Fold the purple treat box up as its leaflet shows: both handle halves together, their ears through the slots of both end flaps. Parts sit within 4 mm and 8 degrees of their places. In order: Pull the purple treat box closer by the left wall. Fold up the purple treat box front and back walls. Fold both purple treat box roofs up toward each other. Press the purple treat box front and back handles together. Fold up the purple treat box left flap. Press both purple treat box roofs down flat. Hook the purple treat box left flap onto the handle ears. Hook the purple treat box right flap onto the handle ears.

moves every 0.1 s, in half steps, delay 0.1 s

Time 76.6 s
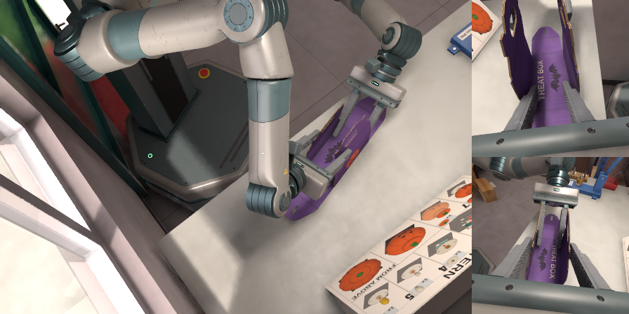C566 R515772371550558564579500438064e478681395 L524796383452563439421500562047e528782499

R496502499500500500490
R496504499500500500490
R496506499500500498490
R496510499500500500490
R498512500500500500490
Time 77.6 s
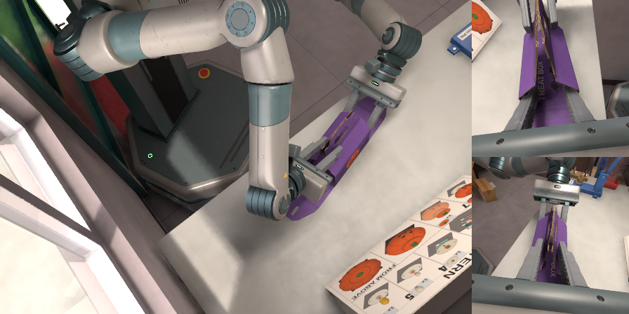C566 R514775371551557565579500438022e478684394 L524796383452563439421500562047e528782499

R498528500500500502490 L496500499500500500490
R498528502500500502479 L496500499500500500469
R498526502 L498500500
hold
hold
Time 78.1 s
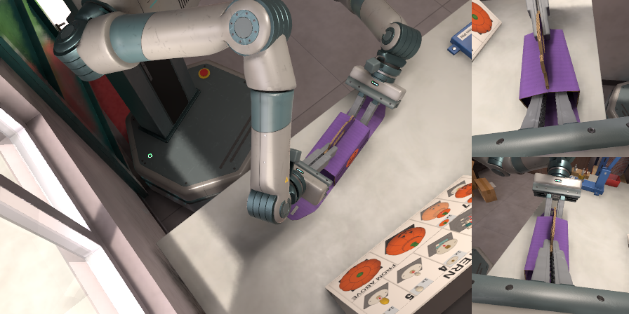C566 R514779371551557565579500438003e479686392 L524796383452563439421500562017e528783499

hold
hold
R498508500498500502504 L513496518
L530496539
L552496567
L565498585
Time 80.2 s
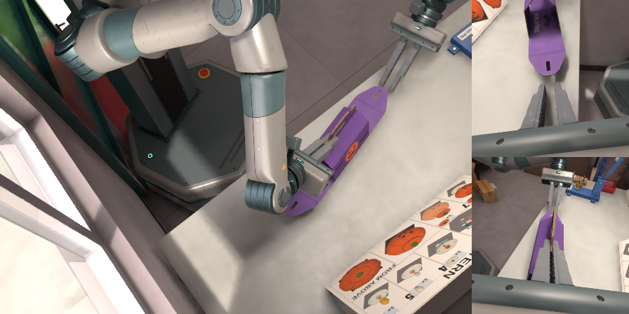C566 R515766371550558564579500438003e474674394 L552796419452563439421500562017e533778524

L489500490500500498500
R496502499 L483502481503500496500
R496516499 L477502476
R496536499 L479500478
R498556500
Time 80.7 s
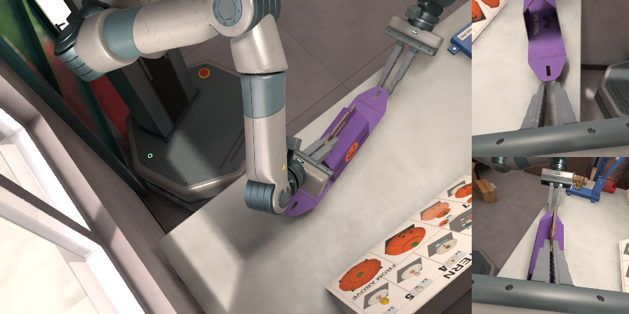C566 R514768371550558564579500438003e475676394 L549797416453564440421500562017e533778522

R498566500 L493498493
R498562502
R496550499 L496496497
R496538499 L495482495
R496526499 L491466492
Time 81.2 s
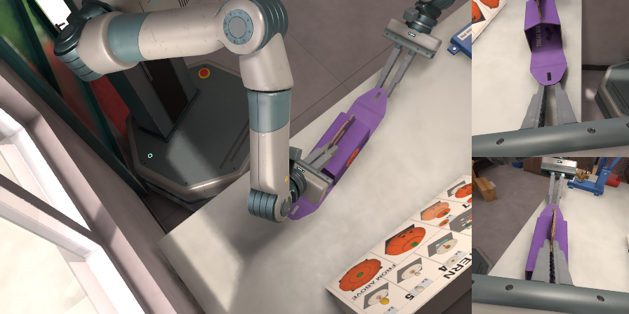C566 R515779371551557565579500438004e478684391 L549796415453564440421500562017e533778522

L486446486
L481436479
L473430467
L466428460
L459432451
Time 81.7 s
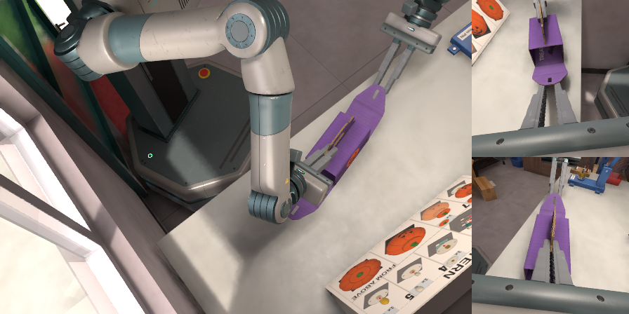C566 R515780371551557565579500438003e478684390 L545784410453565440421500562017e536774517

L456440446
L451450440
L448460435
L448472435
L449482437
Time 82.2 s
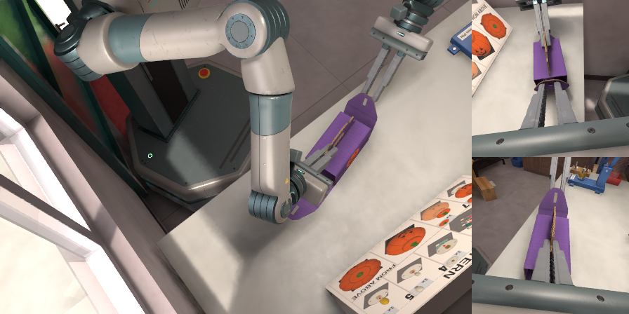C566 R515780371551557565579500438003e478684390 L535774398453565440421500562017e537770506

L458490449
L466498460
L474504470
L478508474
L479510476
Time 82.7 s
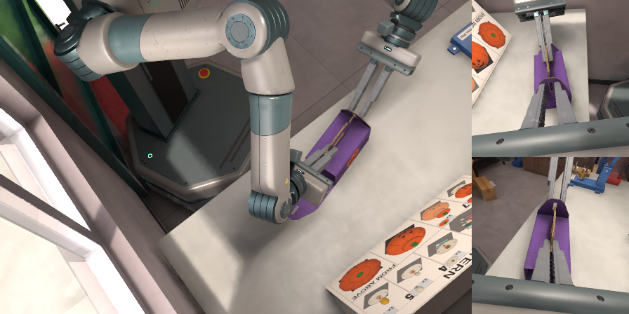C566 R515780371551557565579500438003e478684390 L529773389453565440421500562017e536770500

L481512479
L484510483
L488508486
L491506491
L493504493
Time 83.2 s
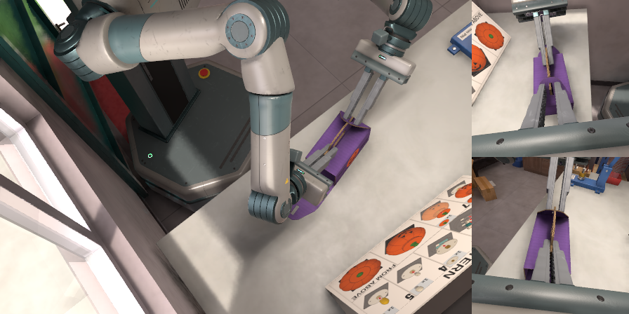C566 R514780371551557565579500438003e478684390 L526775386453564440421500562017e535772497

R498504500500500500500 L493504493
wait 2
R498504502500500500513 L494502497
R498502500 L496500499500500500495
R493494495
R484484485 L498500500500500500496
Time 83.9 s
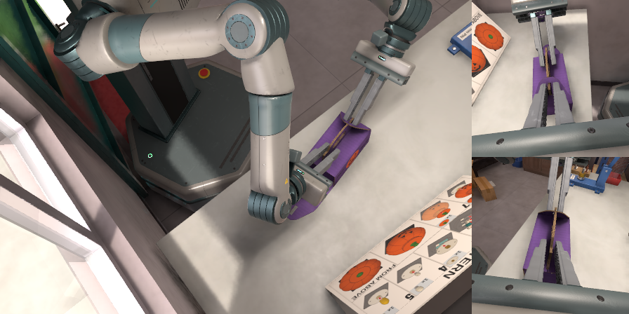C566 R514780371551557565579500438016e478685390 L526775386453564440421500562012e534772497

R472478469
R459480453498498502500 L498498500500500500497
R441486428e481498440
R427490409495498503500e474502423
R415496395495500503500
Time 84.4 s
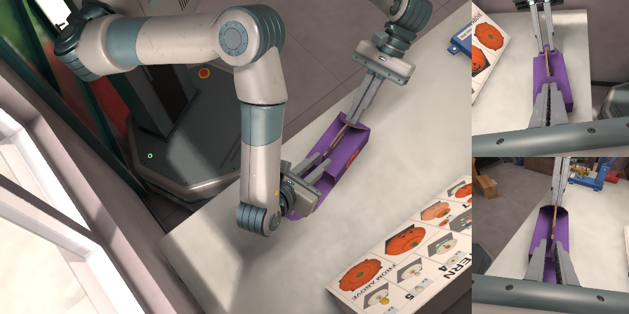C566 R507777362550558564579500439016e476683385 L526775386453564440421500562003e534772497

R412502393495500503500
R414516393495500503500
R417532398495500503500 L498496502
R427560411495500503500 L496482499
R441582428495500503500 L496468499
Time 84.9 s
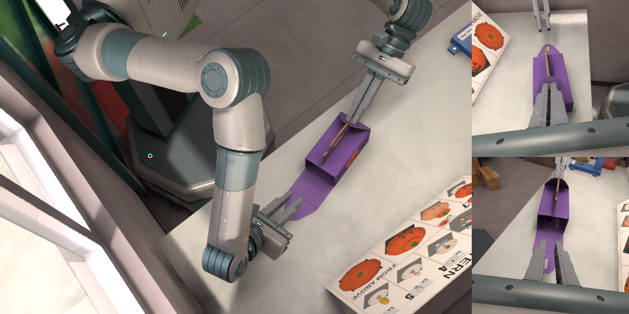C566 R489781338548562562579500439016e467687362 L526775386453564440421500562003e535771497

R463592456495500503500 L496454499
R479584478495500503500 L498454500
R493554495 L498466500
L498480502
R498508500
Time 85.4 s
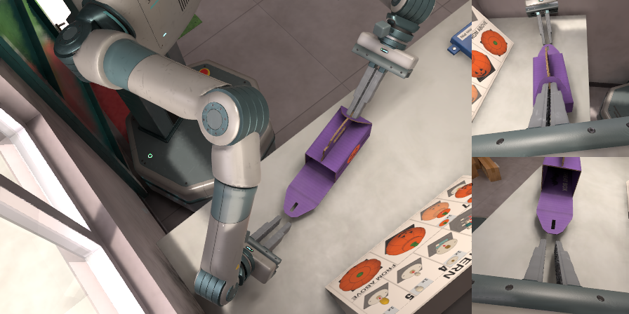C566 R484796332547564561579500439016e467698355 L526767386453564440421500562003e536767496

hold
hold
hold
R506500513500502500500
R512502524 L496500499
R518500529 L496510499
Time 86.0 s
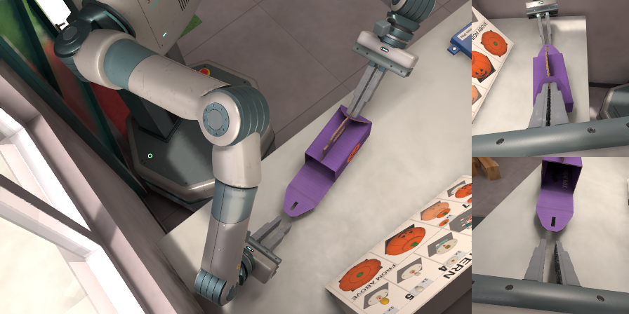C566 R485797333547564560579500438016e468698357 L526767386453564440421500562003e536767496

R514500525 L498520500
L498530500
L498536500
L496534499
R498496500 L496528499
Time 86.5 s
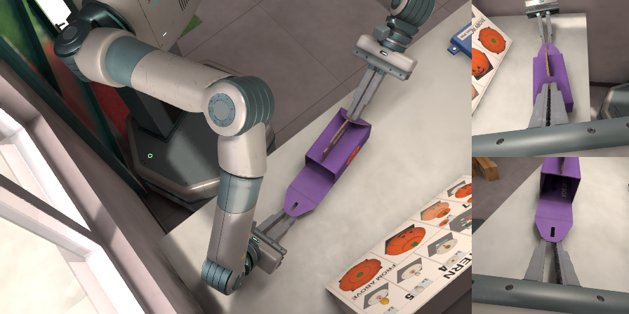C566 R487797337547564560579500438016e469698359 L526771386453564440422500562003e535770497

R501484504 L496520499
R505466507
R510448514 L498504500
R515436521
R521430532
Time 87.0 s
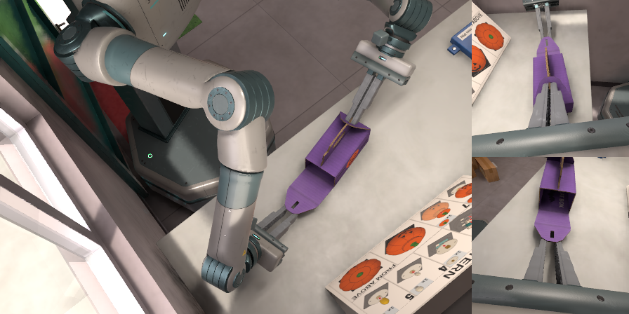C566 R489791338547564560579500438016e470692363 L526775386453564439421500562003e534772498

R528430539
R535434548
R538442553
R543452558
R547460562
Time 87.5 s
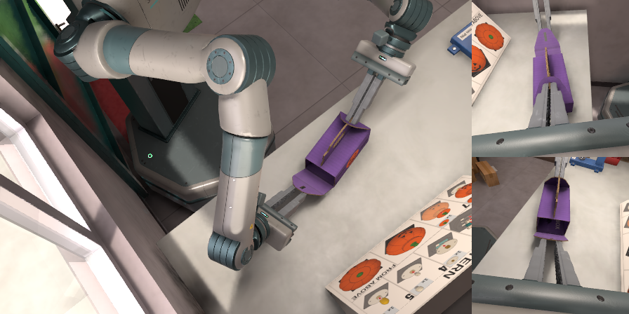C566 R496777348547565560578500438016e472682376 L526775386452564439421500562003e534772498

R549472562
R547482560
R538492551
R528498539
R520504529
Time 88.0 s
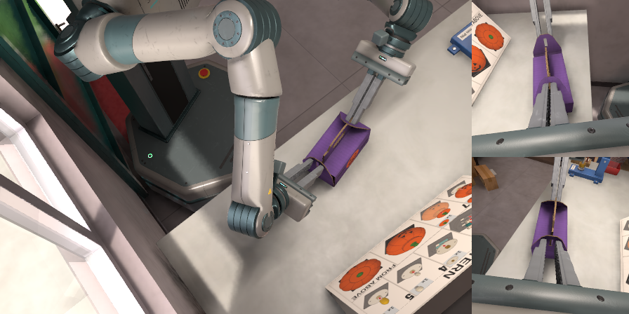C566 R505773359547565560579500438016e474679387 L526775386452564440421500562003e534772497

R516508525e508506515
R515510523
R513512518
R510512514
R506510511
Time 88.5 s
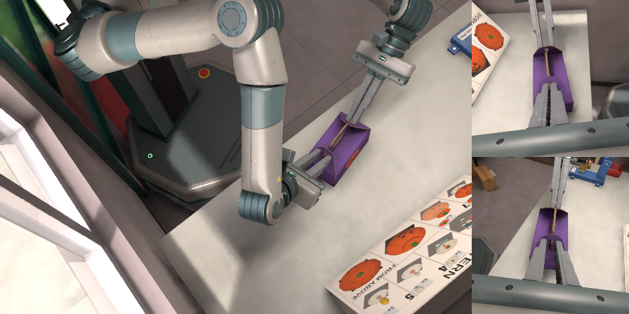C566 R509774365547564560579500438016e476679392 L526775386452564440421500562003e534772497

R505508509
hold
hold
hold
L496502499500500500514
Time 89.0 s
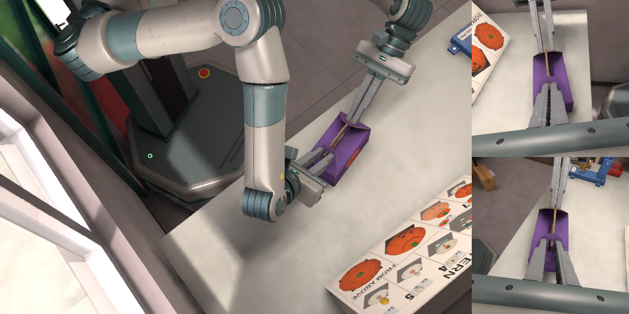C566 R510775366547564560578500438016e476680393 L526775386453564440421500562003e534772498

hold
hold
hold
R496496497 L500494502
R489484490 L506482511
R481462479500500500540 L515460521500500498540
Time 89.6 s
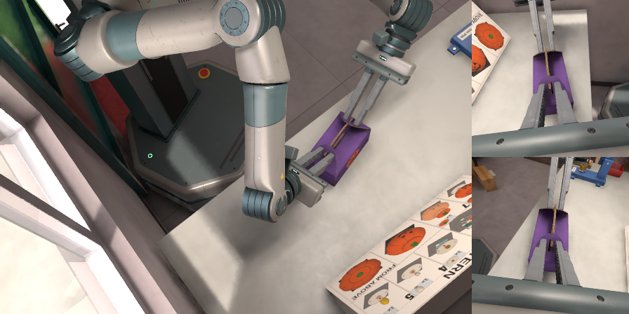C566 R510775366547564560579500438016e476679393 L527775387452564440421500562017e535772498

R472438469500500500540 L520436529500500498540
R471422467500500500540 L521420532500500498540
R471414469500500500540 L519412531500500500540
R476418472500500500540 L518416527500500500540
R479430476500500500532 L515430523500500500540
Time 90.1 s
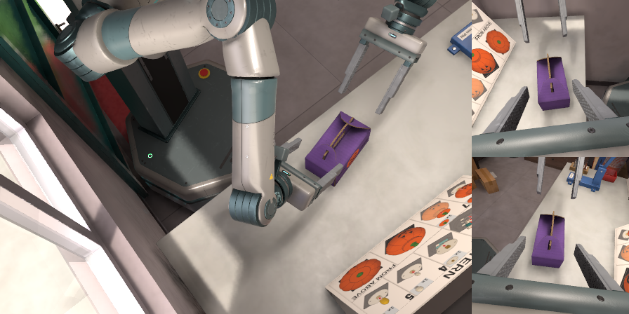C566 R506762360547565560578500438109e473673391 L531762392453564440421501562096e538765500

R484450483 L510450516500500500531
L505472509
hold
hold
R496498499
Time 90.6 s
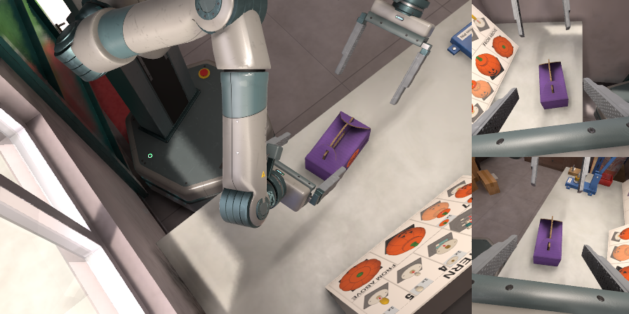C566 R504754358547565560578501438128e469667391 L533753395453564440421500562128e541759500

hold
hold
hold
hold
hold
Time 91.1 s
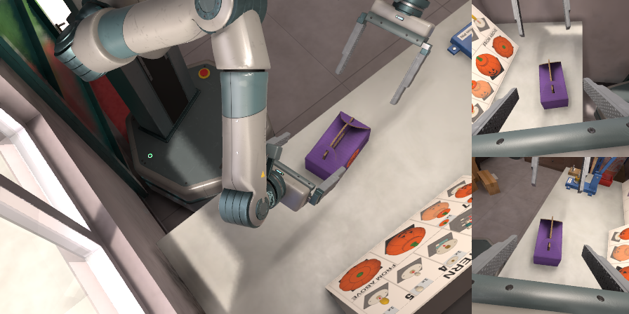C566 R504754358547565560579501438128e469667391 L533753395453564440421500562128e541759500

hold
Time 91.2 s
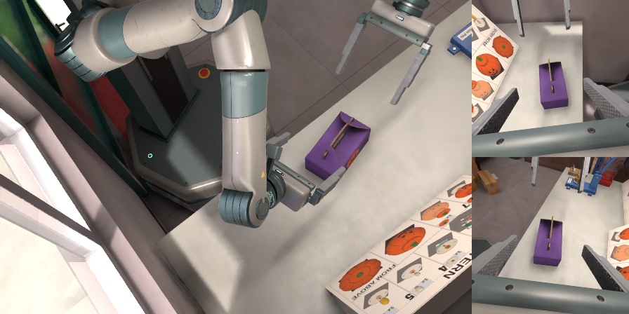C566 R504754358547565560579501438128e469667391 L533753395453564440421500562128e541759500

hold
hold
hold
hold
hold
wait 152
done
